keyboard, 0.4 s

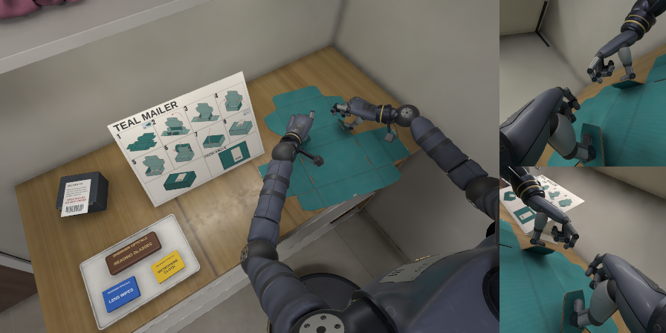R 316 813 670, -51 82 24, -75 -57 34, 30, tips 16 15 107, 16 78 107, 6 43 75, -10 40 66, -21 39 60. L 197 812 627, 25 82 51, -36 57 -74, 31, tips 17 -15 107, 16 -78 107, 6 -43 74, -10 -40 66, -22 -39 59. Base. Camera 870, -1 86 50, 100 1 0

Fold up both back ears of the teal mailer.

R> a15 f25 s4 e5 thumb -1 0 0 L> d14 f24 w6 q5 thumb -1 1 0
